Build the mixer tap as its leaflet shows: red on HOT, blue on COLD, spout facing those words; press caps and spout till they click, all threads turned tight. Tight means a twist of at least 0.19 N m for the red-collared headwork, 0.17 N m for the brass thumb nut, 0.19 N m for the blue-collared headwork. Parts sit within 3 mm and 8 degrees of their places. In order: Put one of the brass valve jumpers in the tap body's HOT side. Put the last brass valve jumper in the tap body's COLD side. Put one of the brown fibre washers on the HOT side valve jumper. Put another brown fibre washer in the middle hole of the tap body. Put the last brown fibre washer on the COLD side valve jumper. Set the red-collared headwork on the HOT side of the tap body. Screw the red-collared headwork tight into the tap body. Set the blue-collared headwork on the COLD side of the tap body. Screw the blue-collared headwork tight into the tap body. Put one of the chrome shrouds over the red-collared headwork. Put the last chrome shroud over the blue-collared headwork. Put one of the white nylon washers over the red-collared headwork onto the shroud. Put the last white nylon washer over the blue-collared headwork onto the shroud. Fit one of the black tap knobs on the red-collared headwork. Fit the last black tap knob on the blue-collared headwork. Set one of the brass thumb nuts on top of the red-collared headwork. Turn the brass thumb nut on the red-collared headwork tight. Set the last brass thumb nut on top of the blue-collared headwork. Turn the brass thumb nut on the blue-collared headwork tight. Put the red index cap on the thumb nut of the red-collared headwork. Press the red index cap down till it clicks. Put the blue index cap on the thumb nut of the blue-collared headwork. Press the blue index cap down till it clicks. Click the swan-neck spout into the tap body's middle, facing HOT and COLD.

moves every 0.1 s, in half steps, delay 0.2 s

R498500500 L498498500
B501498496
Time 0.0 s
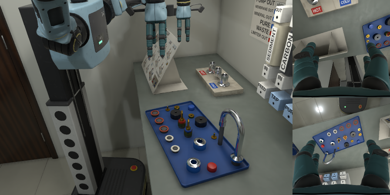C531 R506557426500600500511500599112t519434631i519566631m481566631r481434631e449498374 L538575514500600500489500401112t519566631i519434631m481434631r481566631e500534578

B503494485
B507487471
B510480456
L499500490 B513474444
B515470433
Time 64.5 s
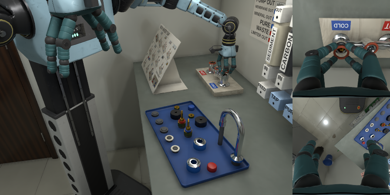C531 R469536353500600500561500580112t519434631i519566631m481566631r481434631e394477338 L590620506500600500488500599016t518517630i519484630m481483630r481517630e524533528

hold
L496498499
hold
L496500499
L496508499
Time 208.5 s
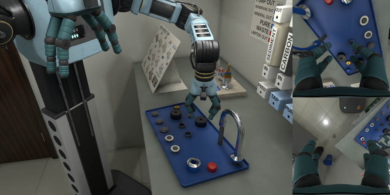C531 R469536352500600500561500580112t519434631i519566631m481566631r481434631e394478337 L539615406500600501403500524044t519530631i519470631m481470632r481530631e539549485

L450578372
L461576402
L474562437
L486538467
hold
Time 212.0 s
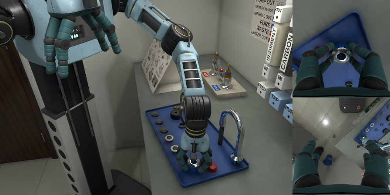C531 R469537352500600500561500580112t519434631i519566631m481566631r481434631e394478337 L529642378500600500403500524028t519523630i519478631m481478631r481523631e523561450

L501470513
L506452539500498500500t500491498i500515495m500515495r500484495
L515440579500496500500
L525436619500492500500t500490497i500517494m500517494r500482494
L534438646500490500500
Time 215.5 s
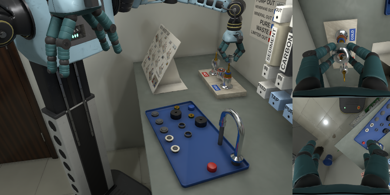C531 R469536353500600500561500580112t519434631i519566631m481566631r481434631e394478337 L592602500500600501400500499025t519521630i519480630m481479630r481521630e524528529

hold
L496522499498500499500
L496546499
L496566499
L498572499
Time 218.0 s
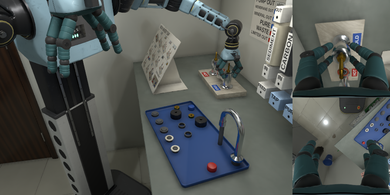C531 R469536353500600500561500580112t519434631i519566631m481566631r481434631e394478337 L592623500500600500400500499040t519528630i519472631m481472631r481528631e527535525

L498490499
L498484499
L498478499
L498474501
L498468501
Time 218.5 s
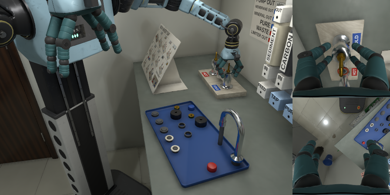C531 R469536353500600500561500580112t519434631i519566631m481566631r481434631e394478337 L592621499500600500400500499046t518531631i519469631m481469631r481531631e527534525

L496464499
L496470499
L498480499500498500500
L498490499
hold
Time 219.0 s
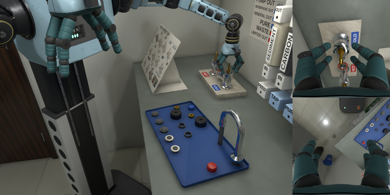C531 R469536353500600500561500580112t519434631i519566631m481566631r481434631e394478337 L592616500500600500400500498046t518531631i519469631m481469631r481531631e526532527

hold
L495490472500508500500t500495500i500504500m500504500r500496500
L492484440500518500500
L485482396500532500500t500495500i500504500m500504500r500496500e520504474
L475486364500542500500t500495500i500504500m500504500r500496500e527512462
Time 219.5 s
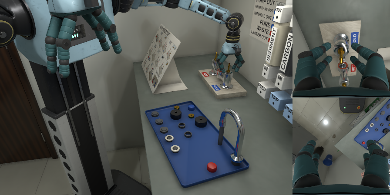C531 R469536353500600500561500580112t519434631i519566631m481566631r481434631e394478337 L592615498500600500400500499042t518529631i519471631m481470631r481530631e526532527

L464494345500550500500t500495500i500504500m500504500r500496500
L451500339500554500500t500497500i500504500m500504500r500496500
L438504342500556500500t501500500i500500501m500501500r500499500
L427506345498558499500t500493498i500511497m500511497r500489497
L414510352498558499500t500499500i500502500m500502500r500498500
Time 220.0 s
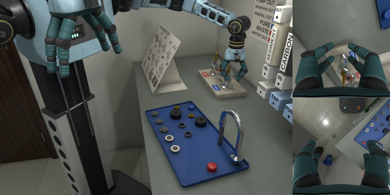C531 R469537353500600500561500580112t519434631i519566631m481566631r481434631e394478337 L587614471500600500404500529030t518522631i519476631m481476631r481524631e531534520

L405512357498560499500t500493498i500511497m500511497r500489497
L394516365500560500500t500503501i500497501m500497501r500503501
L386518373500558500500
L377522383500556500500m500495502r500505502
L368524391498556499500e513528437
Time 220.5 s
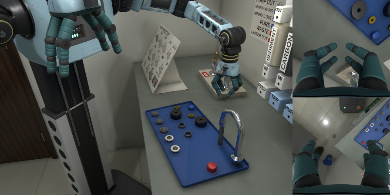C531 R469536353500600500561500580112t519434631i519566631m481566631r481434631e394478337 L570616443500600500423500564021t519519630i519482630m481482629r481518629e535540509

L361526403498554501500
L354528414499552502500
L349532425499548502500
L345536436500544500500
L348542450500536500500
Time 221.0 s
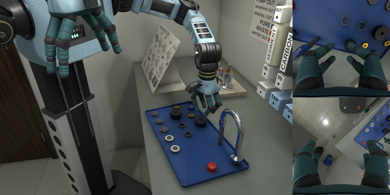C531 R469536353500600500561500580112t519434631i519566631m481566631r481434631e394478337 L544621422500600500452500588027t519522631i519478631m481478631r481522631e538546497

L355546462498528501500
L381550473498518501500
L411550486
L446536493
hold
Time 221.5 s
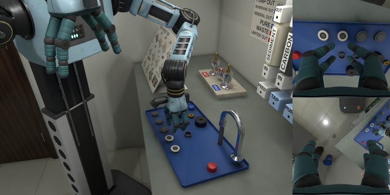C531 R469536352500600500561500580112t519434631i519566631m481566631r481434631e394478337 L517630413500600500471500596027t519522631i519478631m481478631r481522631e536554485

L489508501
hold
hold
hold
hold
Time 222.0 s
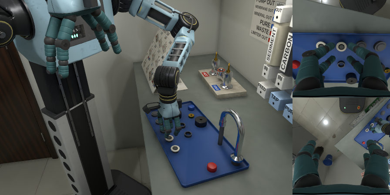C531 R469537352500600500561500580112t519434631i519566631m481566631r481434631e394478337 L512634412500600500472500596027t519522631i519478631m481478631r481522631e534558482

hold
L501498502
L501498504
hold
hold
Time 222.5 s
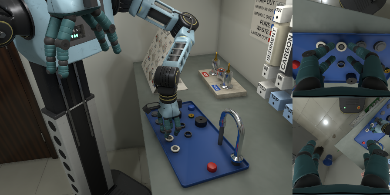C531 R469536352500600500561500580112t519434631i519566631m481566631r481434631e394478337 L512634412500600500472500596027t519522631i519478631m481478631r481522631e534558482

L499500502
hold
hold
L499518502
L500534500502502501500
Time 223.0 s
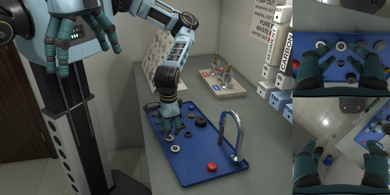C531 R469536352500600500561500580112t519434631i519566631m481566631r481434631e394478337 L512634412500600500472500596027t519522631i519478631m481478631r481522631e534558483

L500542500
L498538499
L498530501
L498524501
hold
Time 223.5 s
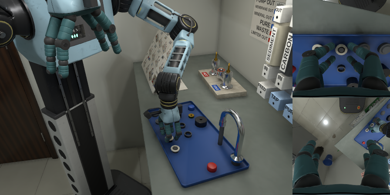C531 R469536352500600500561500580112t519434631i519566631m481566631r481434631e394478337 L512640412500600501473499596027t519522631i519478631m481478631r481522631e533560481

L499508502
hold
hold
hold
Lt500495500i500504500m500505500r500495500
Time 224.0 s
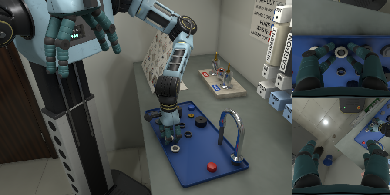C531 R469536352500600500561500580112t519434631i519566631m481566631r481434631e394478337 L512643412500600501473499596027t519522631i519478631m481478631r481522631e533561481

hold
Lm500505500r500495500
Lt500495500i500504500m500505500r500495500
Lt500495500i500504500m500505500r500495500
Lt500495500i500504500m500505500r500495500
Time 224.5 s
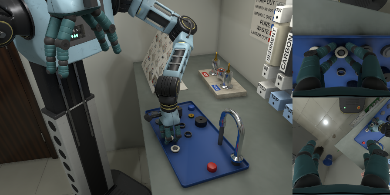C531 R469536352500600500561500580112t519434631i519566631m481566631r481434631e394478337 L512643412500600501473499596019t519517631i519482631m481483631r481517631e533561481

Lt500495500i500504500m500505500r500495500
Lt499500500i500504500m500502500r500496500
Lt500499499i500502499m500503499r500497499
Lt500496498i500506498m500507497r500493497
L499496502498498499500t500493498i500508497m500510496r500491496
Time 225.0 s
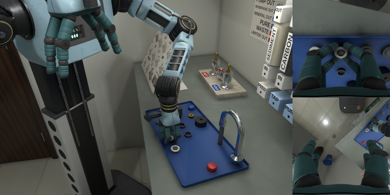C531 R469536352500600500561500580112t519434631i519566631m481566631r481434631e394478337 L512643412500600501473499596010t518512631i519486631m481487631r481512631e533561481

L502480507498494499500t500494498i500508497m500509496
L508462517500484500500t500495498i500507497
L526448549500454500500
L547444584500422500500i500507497
L566444614500396500500
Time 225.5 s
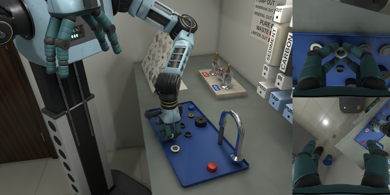C531 R469537352500600500561500580112t519434631i519566631m481566631r481434631e394478337 L513639413500600500468500595005t519510630i519488630m481490630r481509630e533560482

L575446633502382501500
L581448641502380501500
L583450643502384501500
L584452646502390501500
L584454646502398499500
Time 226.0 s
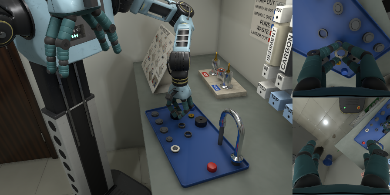C531 R469536353500600500561500580112t519434631i519566631m481566631r481434631e394478337 L526629435499600499415500553005t519509630i519488630m481490630r481509630e534550505

L584454646502406499500
L584456646502414499500
L584456646500424500500
L582458645500434500500
L585458644500448500500
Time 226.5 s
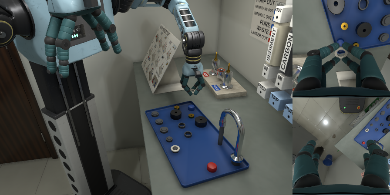C531 R469536353500600500561500580112t519434631i519566631m481566631r481434631e394478337 L543620464500600500401500489005t519509630i519488630m481490630r481509630e524533528

L585458644502460499500
L585460644502472499500
L584462646
L584462646e470478517
L584464646e480490511
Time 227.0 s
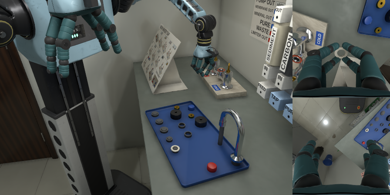C531 R469536353500600500561500580112t519434631i519566631m481566631r481434631e394478337 L559612492499600500409499458005t519509630i519488630m481490630r481509630e514519538

L582464645e492504506
L582468645
L579472640
L575478633
L564488613
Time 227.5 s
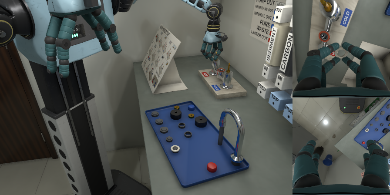C531 R469536353500600500561500580112t519434631i519566631m481566631r481434631e394478337 L576606521499600499410499457005t519509630i519488630m481490630r481509630e510516540

L550498589
L531502554
L515502527502500499500
L504500509t499496498i501507497m501506498r501493497
hold
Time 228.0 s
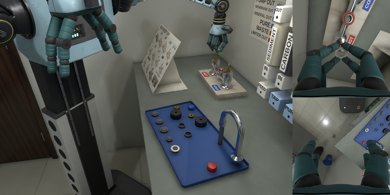C531 R469536353500600500561500580112t519434631i519566631m481566631r481434631e394478337 L588604540499600499410499457005t519509630i519488630m481490630r481509630e516521537

hold
hold
Li501507497m501507497r501494497
hold
L496498499t499496499i501507498m501507498r501494498
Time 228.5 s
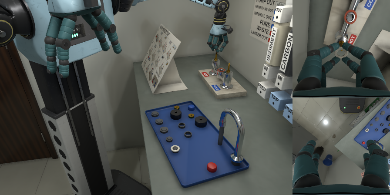C531 R469536353500600500561500580112t519434631i519566631m481566631r481434631e394478337 L588604541500600500410500457005t519509630i519488630m481490630r481509630e516522536

L495498496i501507498m501507498r501494498
Li501507498m501507498r501494498
Li501507497m501507497r501493497
Li501507497m501507497r501493497
Li501507497m501507497r501493497
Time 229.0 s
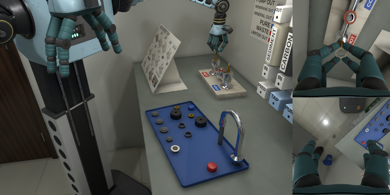C531 R469536353500600500561500580112t519434631i519566631m481566631r481434631e394478337 L588604541500600500410500457005t519510630i519488630m481490631r481510630e516522536

Li501507497m501507497r501493497
Li501507497m501507497r501493497
L498508499i501507497m501507497r501493497
L498528501500498500500i501507497m501506497r501493497
L498544501i501507497m501506497r501493497
